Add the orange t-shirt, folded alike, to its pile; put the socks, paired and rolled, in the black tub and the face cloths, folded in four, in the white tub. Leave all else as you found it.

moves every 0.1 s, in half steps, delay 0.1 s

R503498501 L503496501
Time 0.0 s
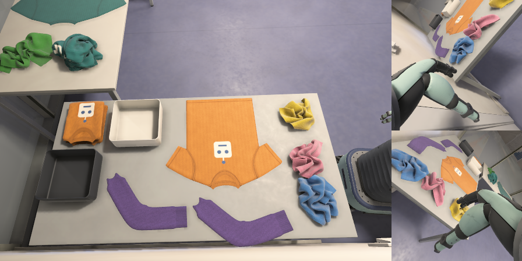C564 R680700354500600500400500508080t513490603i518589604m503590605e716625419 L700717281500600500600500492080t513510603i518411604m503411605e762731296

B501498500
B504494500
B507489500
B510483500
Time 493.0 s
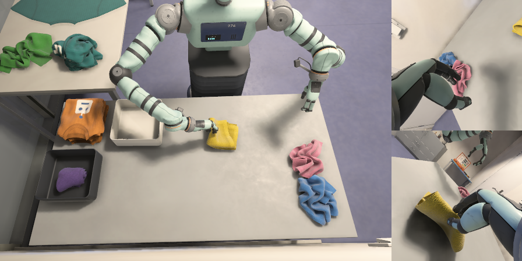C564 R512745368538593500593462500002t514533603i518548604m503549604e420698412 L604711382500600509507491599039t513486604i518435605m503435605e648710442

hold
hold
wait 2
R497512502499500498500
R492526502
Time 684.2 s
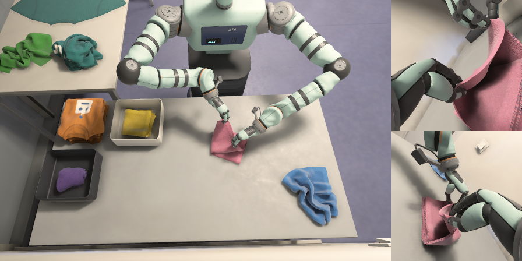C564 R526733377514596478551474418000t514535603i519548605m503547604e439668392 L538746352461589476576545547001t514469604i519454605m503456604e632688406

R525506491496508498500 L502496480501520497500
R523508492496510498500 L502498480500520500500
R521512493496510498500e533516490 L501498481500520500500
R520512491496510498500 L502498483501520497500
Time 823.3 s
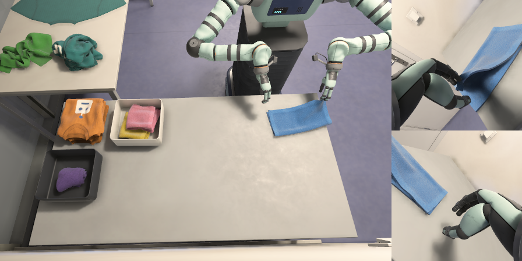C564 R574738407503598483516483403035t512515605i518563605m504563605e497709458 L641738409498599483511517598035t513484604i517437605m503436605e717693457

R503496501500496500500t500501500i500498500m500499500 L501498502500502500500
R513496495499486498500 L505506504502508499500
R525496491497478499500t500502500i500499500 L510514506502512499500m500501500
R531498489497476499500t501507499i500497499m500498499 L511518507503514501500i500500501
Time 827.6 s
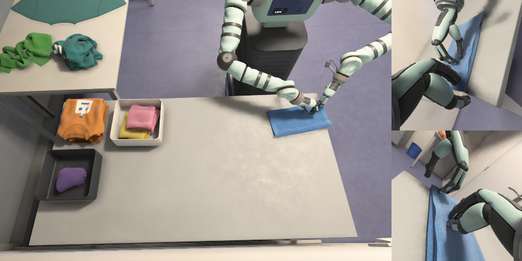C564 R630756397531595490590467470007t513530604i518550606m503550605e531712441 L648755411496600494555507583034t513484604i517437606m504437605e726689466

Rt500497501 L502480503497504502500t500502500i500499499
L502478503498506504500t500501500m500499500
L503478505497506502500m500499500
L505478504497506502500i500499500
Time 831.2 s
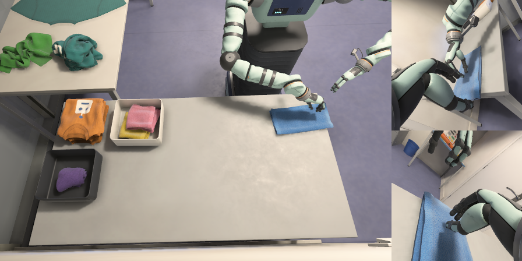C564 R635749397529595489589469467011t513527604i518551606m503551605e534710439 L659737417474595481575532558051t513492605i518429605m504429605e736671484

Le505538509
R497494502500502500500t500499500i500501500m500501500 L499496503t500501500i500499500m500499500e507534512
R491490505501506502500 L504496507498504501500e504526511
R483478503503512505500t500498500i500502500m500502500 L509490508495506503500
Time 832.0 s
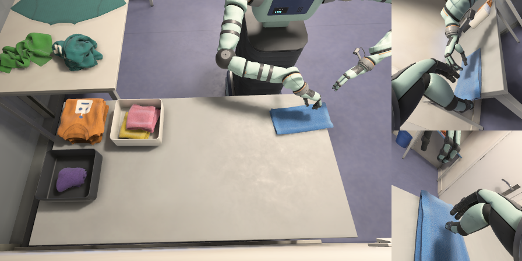C564 R626743399522597489586475455016t512525604i518553606m503554605e527706439 L661735419472594480576534555052t513493605i518428605m504428605e738677489

R442472512504514507500
R441472513504514507500t500498500i500502500m500502500
R441472513504514507500t500498500i500502500m500502500
R442474512504514507500i500502500m500502500
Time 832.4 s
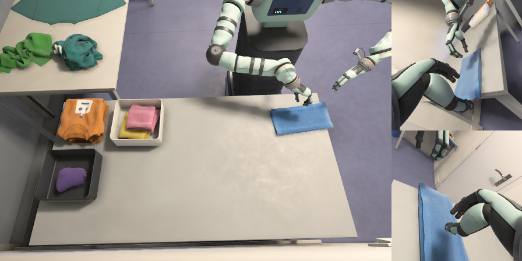C564 R613737401516598489581480445020t512523604i518555606m503556605e516701441 L661736418472594480576534555052t513493605i518428605m504428605e738677489

R447474512504514507500t500498500i500502500
R447476512506512506500t500498500i500502500m500502500
R448476514505510504500
R447476516505510504500t501498500i500502500m500502500
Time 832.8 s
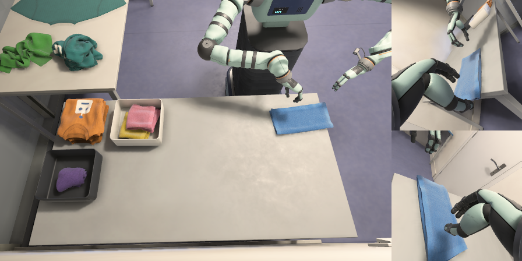C564 R601732404512599491576486437024t512521604i518558606m503558605e507696444 L661736418472594480576534555052t513493605i518428605m504428605e738677489

R445476517506510506500
R447476516506510506500t500498500i500502500m500502500
R447478516505512504500m500501500
R445478517505512504500t500498500i500502500m500502500
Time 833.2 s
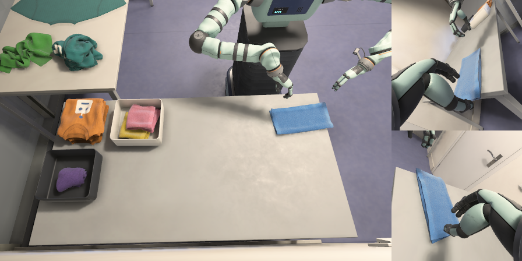C564 R589728407508600494571490430028t513519604i518560606m503560605e499689449 L661736418472594480576534555052t513493605i518428605m504428605e738677489

R442478519506510506500m500501500
R443478521506510506500t500498500m500502500
R443480521505510504500m500501500
R441480522505512504500t500498500i500501500m500502500
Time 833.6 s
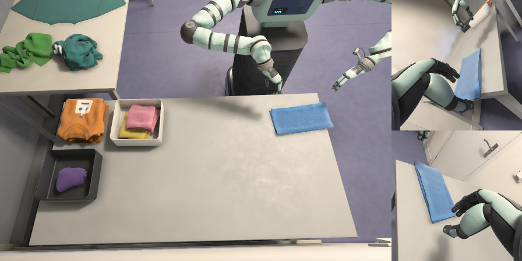C564 R577724411504600497565495424031t513518604i518561606m503561605e490682457 L661736418472594480576534555052t513493605i518428605m504428605e738677489

R442480524506512506500m500501500
R446482522504510507500
R466488513502506503500
hold
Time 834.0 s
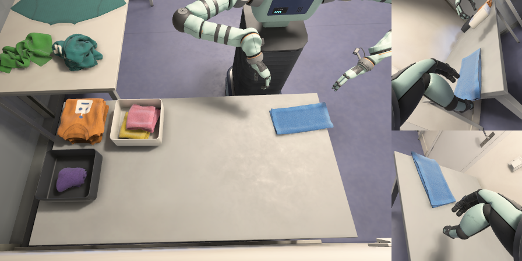C564 R566720416500600500560499420033t512517604i518562606m503562605e484675465 L660735419472594480576534555052t513493605i518428605m504428605e738677489

R498498501
hold
hold
hold
hold
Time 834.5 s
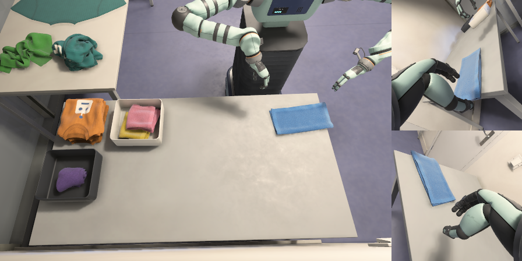C564 R566721416500600500560500420033t512516604i518562606m503562605e484675465 L661736418472594480577534555052t513493605i518428605m504428605e738677489

L501496502
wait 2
L499498503
hold
B504501500
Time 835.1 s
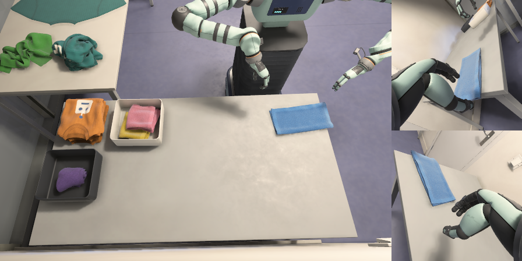C564 R566721416500600500560500420033t512516604i518562606m503562605e484675465 L661736419472594480577534555052t513493605i518428605m504428605e738677489

B516505500
B531509501
B541512501
B542513501
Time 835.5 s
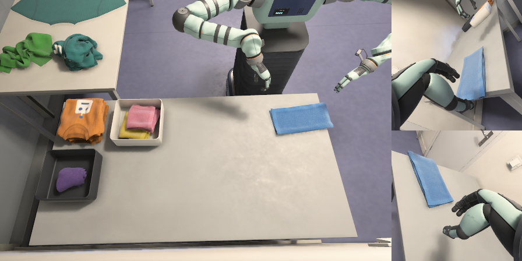C564 R567720410500600499560499420033t512516604i518562606m503562605e486675457 L662734413473594479577534554052t513493605i518428605m504428605e740677482

B536511501
B522507501
hold
hold
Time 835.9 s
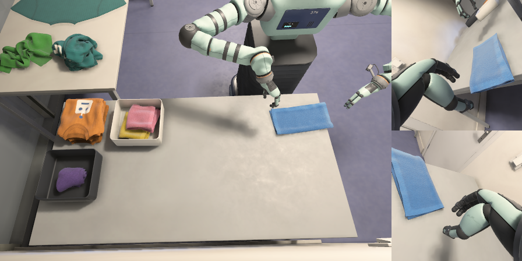C564 R574721392500600501560501420033t512516604i518562606m503562605e491675443 L669737395472594481576534555052t513493605i518428605m504428605e745676468

hold
hold
hold
hold
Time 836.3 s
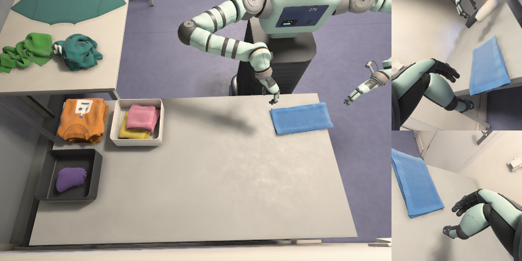C564 R573720395500600500560499420033t512516604i518562606m503562605e491675443 L668735398473594480576534555052t513493605i518428605m504428605e745677468

hold
R498494508
hold
hold
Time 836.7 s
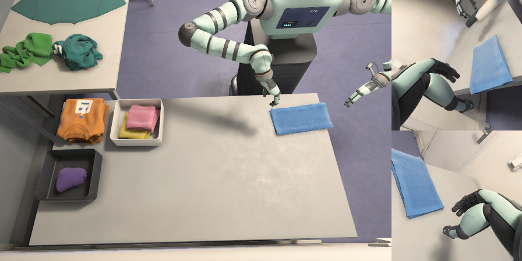C564 R574720394500600500560500420033t512516604i518562606m503562605e491675443 L668735397472594480576534555052t513493605i518428605m504428605e745677468

Le500514500
Le502532508
Le504550516
L498496504e501566518
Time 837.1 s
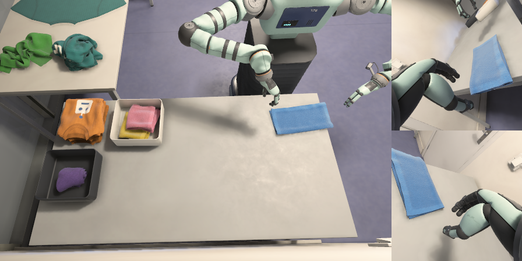C564 R574721394500600500560500420033t512516604i518562606m503562605e491675443 L668736397472594480576534555052t513493605i518428605m504428605e746683470

Le497578518
Le490588519
Le483596519
Le471602519
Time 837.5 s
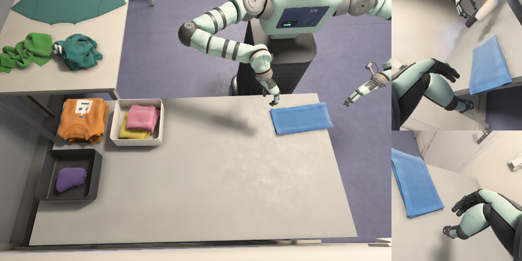C564 R574721394500600500560500420033t512516604i518562606m503562605e491675443 L668735397472594480576534555052t513493605i518428605m504428605e744701475

Le460606514
Le449606508
Le439604503
Le430596499
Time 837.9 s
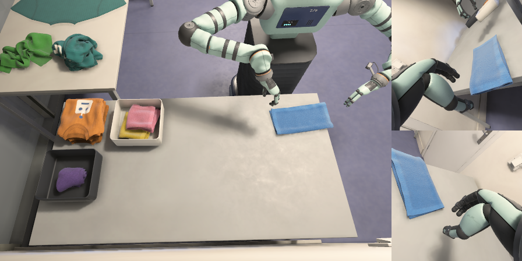C564 R574721394500600500560500420033t512516604i518562606m503562605e491675443 L668735397472594480576534555052t513493605i518428605m504428605e733724478

L501498502e447562496
Le477522497
hold
hold
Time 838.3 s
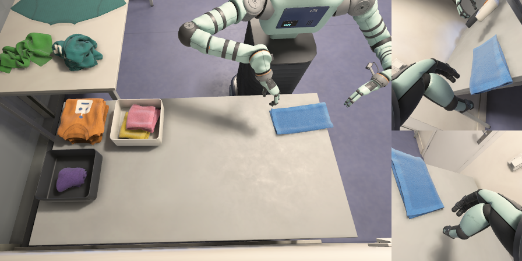C564 R573721394500600500560500420033t512516604i518562606m503562605e491675443 L669736397472594480576534555052t513493605i518428605m504428605e727732478

hold
R493498504500498500500 L492502498498504504500t500501500i500499500
R485500506499496498500 L485506495495508507500m500499500
R482500508499494498500 L483508494494510510500
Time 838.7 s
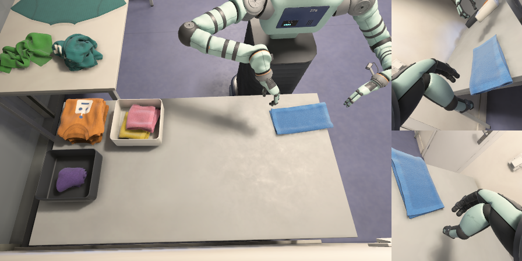C564 R573721394500600500560500420033t512516604i518562606m503562605e491675443 L668736397471594480576535554052t513493605i518428605m504428605e726732478

R480500509497494499500 L484510496494512510500t500502500i500499500m500498500
R482500508497494499500 L485512495493512508500i500499500
R482500508500494500500 L488512495493510508500t500502500i500498500
R483500507500494500500 L489512497496510509500m500499500
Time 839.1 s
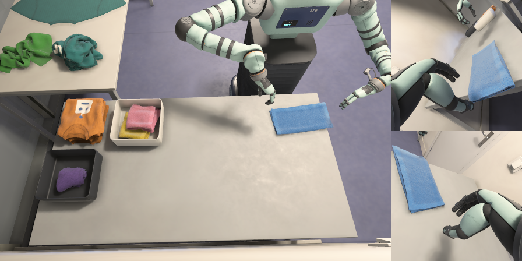C564 R568721396501600498564498424033t512516604i518562606m503562605e487673450 L664739395462590478578544545056t513495605i518427605m503426605e721737477

R483500507499496498500 L491512496496510509500m500499500
R482500508499496498500 L492514498494510510500t500501500
R482500508500494500500 L495514499493510508500t500502500i500499500m500498500
R482500508500494500500 L497514499495510507500m500499500
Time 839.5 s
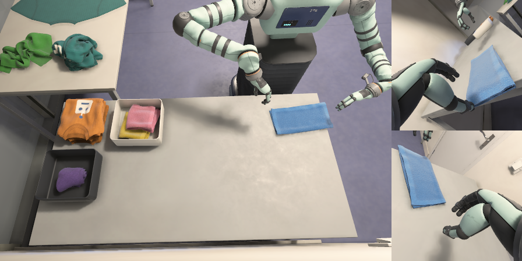C564 R564722397502600498567497426033t512516604i518562606m503562605e485671454 L661743394453586479578551537058t513496605i518425605m503425605e717740477

R483500507499494498500 L498516501496510509500i500499500m500499500
R483502507499494498500 L499518503495510512500i500499500
R482502508 L501518502495508515500i500499500m500499500
R482500508500496500500 L502520503495508515500
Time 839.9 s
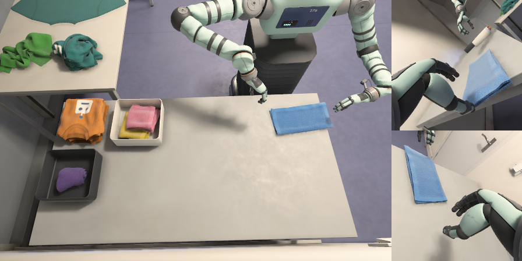C564 R561723398503600498570496429033t512516604i518562606m503562605e484669459 L661747394445581479576559529060t513497605i518424605m503424605e714742477

R482500508497494499500 L500522504495508515500t500501500i500499500m500499500
R483500507497494499500 L500524504495506515500m500499500
R482500508500494500500 L502524503496506516500i500499500m500499500
R482500508500494500500 L502522503496508516500t500501500
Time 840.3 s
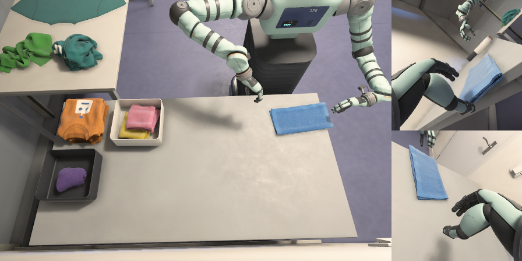C564 R557723399503600497573495432033t512516604i518562606m503562605e483667462 L661751394436574479570567523061t513498605i518424605m503424605e710744478

R483500507499494498500 L502522503495508515500i500499500m500499500
R483502507499494498500 L502518503495506515500
R483500507500496500500 L502514503496506514500
R490498506 L499508503498504508500
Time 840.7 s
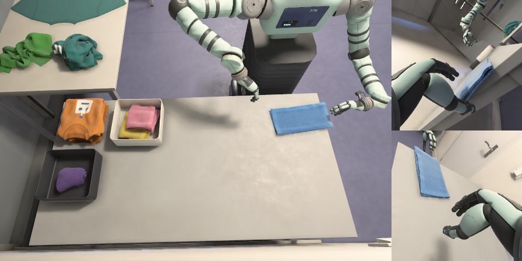C564 R553724401505600496576494435033t512516604i518562606m503562605e482663467 L661757395425563481561577516063t513499605i518423605m503423605e706746476

R498498504
L501498502
hold
hold
hold
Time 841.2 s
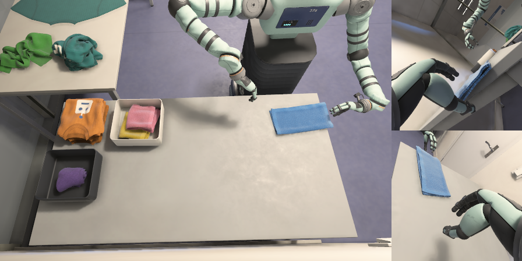C564 R552724401504600497576495436033t512516604i518562606m503562605e482663467 L661758395423562481560579515063t513499605i518423605m503422605e706747476

L503498501
hold
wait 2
R493498504500496500500 L495504499499502505500
R485500506499494498500 L489510497497504511500t500501500
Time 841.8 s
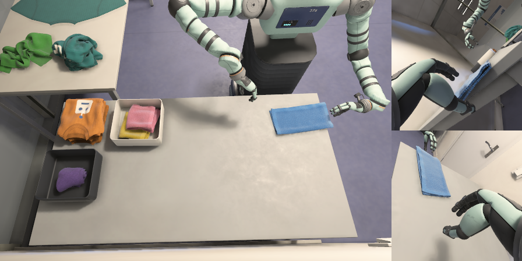C564 R552724401504600497577495436033t512516604i518562606m503562605e482663468 L661758395423561481559579515063t513499605i518423605m503422605e705747475

R483500507499494498500 L486510499497504511500t500500499
R482500508 L486508499497504511500t500501500i500501500
R482500508498496501500 L487506498497504511500t500496500i500504500m500502500
R483500507497494499500 L485502497497504511500t500498500i500502500
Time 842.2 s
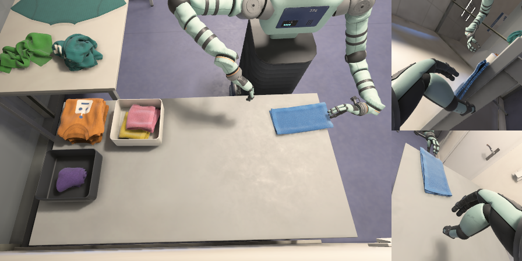C564 R548725402505600496579494439033t512516604i518562606m503562605e482660471 L657760394417554483552584511064t512499604i518423605m503422605e701748472

L483500498498504508500t500495500i500503500
R498498504 L483498498499502505500t500499500i500501500m500502500
L481498499499500505500t500497500i500503500
L481498499499500505500t500499500i500501500m500503500
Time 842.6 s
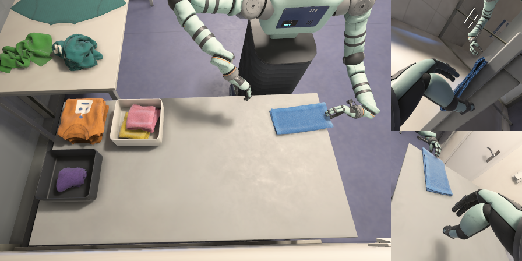C564 R546725403506600495580493441033t512516604i518562606m503562605e482659472 L654761393414548484548588509057t513495605i518426605m503425605e698748470

L486498499t500497500i500503500m500501500
L489496501499500503500t500492500i500506500m500503500
L495494503t500497500i500503500m500504500
L501490502t500496500i500503500m500503500
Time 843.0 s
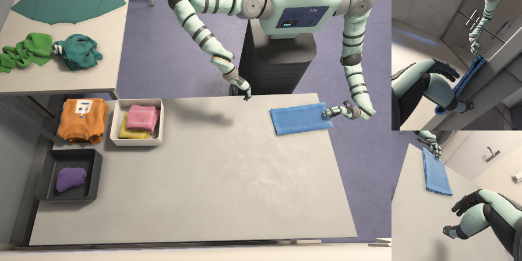C564 R546725403506600496580493441033t512516604i518562606m503562605e482659472 L650761393413546484545589508049t513491605i518431605m504427605e696749470

L503488501t500499500i500502500
L504486502t500496500i500505500m500505500
L502484503t500496500
L501482502t500496500i500505500m500505500
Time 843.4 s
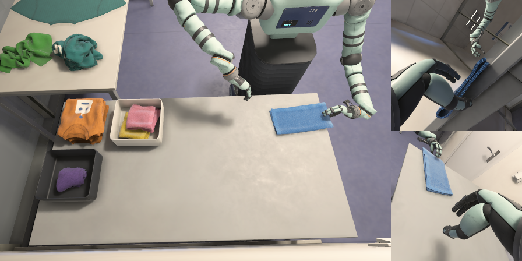C564 R546725403506600496580493441033t512516604i518562606m503562605e482659472 L651758393413546484545589508043t513488605i518434605m504431605e697749471

L501484502t500499500i500500501
L502486503t500496500i500503500
L502486503t500499500i500502500m500502500
L501488502t500498500m500501500
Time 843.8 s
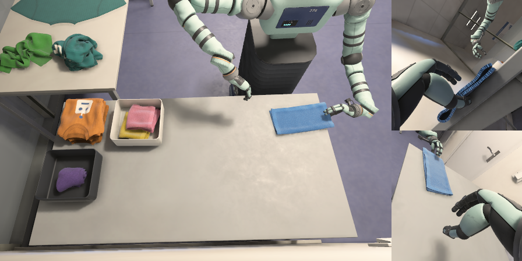C564 R546725403506600496580493441033t512516604i518562606m503562605e482659472 L651756393413546483545589508036t513485605i518437606m504435605e698749471

L501490502501500497500t500493499i500505499m500504499
L501490502t500496500i500502500m500505500
L498492501i500502500m500502500
L496494500m500501500
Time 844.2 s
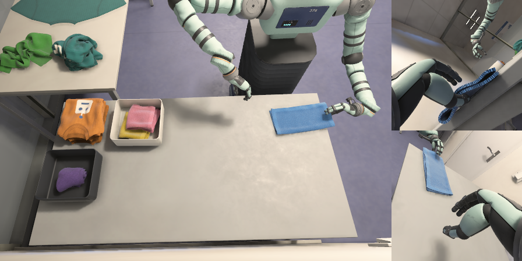C564 R546725403506600496580493441033t512516604i518562606m503562605e482659472 L651754393413547484546588509027t513480604i518441605m504439605e698748471

L493496500499500498500t500499500i500501500
L489496501501500497500t500493498i500504499m500503499
L487496501501500497500t500499500i500501500m499500500
L488496500t500495499i500503500m500502500
